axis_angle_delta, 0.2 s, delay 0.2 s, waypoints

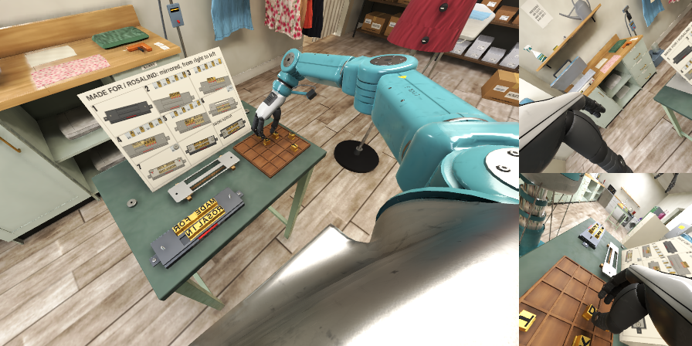R 528 -398 63, 0 0 -100, 10 99 0, 25, tips 15 27 124, 23 67 126, 6 67 125. L 504 353 420, 0 0 -100, -100 0 0, 96, tips 15 12 123, 21 -106 124, 4 -106 125. Base. Head -38 52. Camera 119 -46 520, 49 -38 -79, -61 -79 0

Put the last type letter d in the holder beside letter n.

right position: 0.0 0.0 -0.3; rotation: -0.60 -0.39 0.70 0.2; gripper: 2.5; thumb: -0.1 -0.1 0.0; index: 0.0 -0.1 0.0; middle: 0.0 -0.1 0.0
left position: 0.0 -0.1 0.0
base: 0.0 0.0 0.0
head: 0.1 0.0
